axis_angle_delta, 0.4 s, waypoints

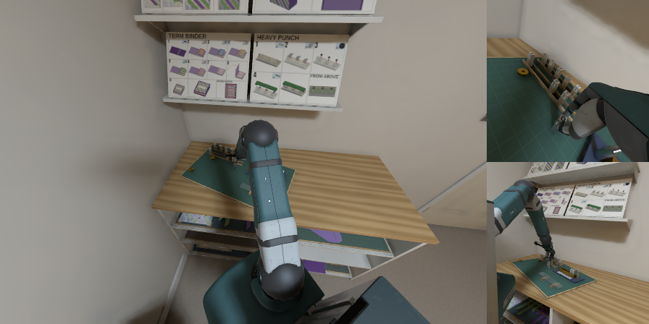R 675 -188 61, 12 17 -98, 82 -57 1, 4, tips 15 34 124, 16 59 126, 7 45 63. Base. Head -30 43. Camera 11 132 770, 63 -36 -69, -50 -87 0

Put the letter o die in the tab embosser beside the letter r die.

position: 0.1 0.1 -0.1; rotation: -0.53 0.32 0.79 10.9; gripper: 0.0; thumb: 0.1 1.0 -0.3; index: 0.2 -1.1 -0.3; middle: 0.0 0.0 0.0
base: 0.0 0.0 0.0
